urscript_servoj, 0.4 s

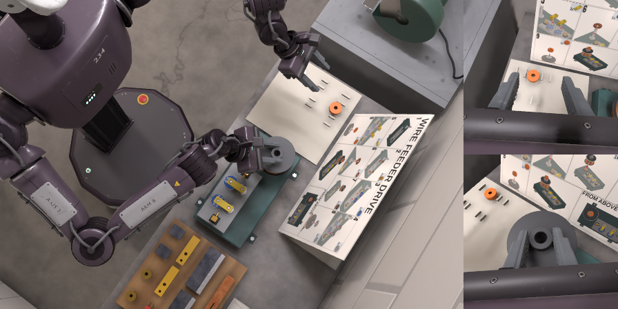R joints 66 18 -74 97 -47 -43 -84, 557 135 159, 58 49 -65, 64 -77 0, 31. L joints 113 83 -110 123 -58 -30 -49, 542 354 216, 71 11 -70, 15 -99 -1, 57. Torso joints 726. Base. Camera 633 -167 1401, -13 18 -97, 82 57 0
servoj([1.1455, 0.3061, -1.2831, 1.6929, -0.8127, -0.7510, -1.4594]) # right
rq_move(182) # right
servoj([1.9728, 1.4435, -1.9229, 2.1539, -1.0093, -0.5230, -0.8584]) # left
rq_move(124) # left
set_torso([0.726])
set_base([0.000, 0.000, 0.0000])

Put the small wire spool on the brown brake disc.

servoj([1.1096, 0.3255, -1.3560, 1.6767, -0.6720, -0.7426, -1.5402]) # right
rq_move(211) # right
servoj([1.9730, 1.4452, -1.9228, 2.1562, -1.0096, -0.5241, -0.8582]) # left
set_base([0.000, 0.000, 0.0002])
